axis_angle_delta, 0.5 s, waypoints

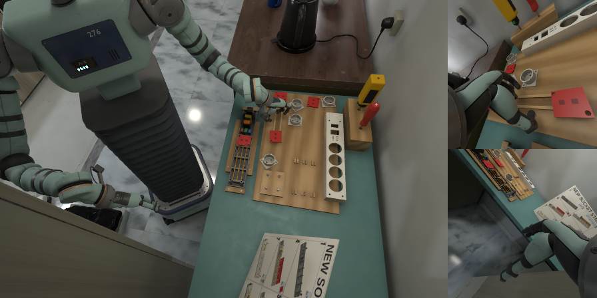R 439 -50 109, 0 0 -100, 47 88 0, 81, tips 13 -10 103, 18 89 104, 3 90 105. L 283 510 47, 10 0 -100, 6 -100 1, 36, tips 13 -6 94, 13 -72 95, 5 -37 62. Base. Camera 769 163 819, -50 12 -86, 38 92 -9

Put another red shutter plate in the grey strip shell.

right position: 0.0 0.0 0.0; thumb: 0.0 0.0 0.0
left position: -1.9 12.1 0.0; rotation: -0.02 0.12 0.99 30.6; gripper: 3.6; thumb: 0.0 0.0 0.0; index: 0.0 0.0 0.0; middle: 0.0 0.0 0.0
base: 0.0 0.0 0.0
